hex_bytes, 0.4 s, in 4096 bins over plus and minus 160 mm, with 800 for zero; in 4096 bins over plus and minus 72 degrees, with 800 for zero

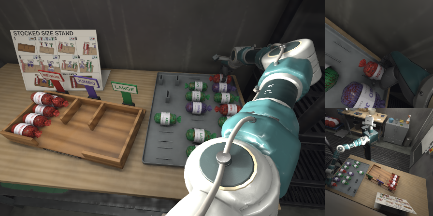R 328 551 717, 1 100 -1, 7 1 100, 32, tips 15 13 124, 15 78 126, 6 44 65, -10 41 57, -21 40 52. Base. Head -55 48. Camera 1413, 0 75 67, 100 0 0

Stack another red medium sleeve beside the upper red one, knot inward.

8027FE7B9800800800D0880080080080080080080080D7E47F480B7F87FE8047F3800800800800800
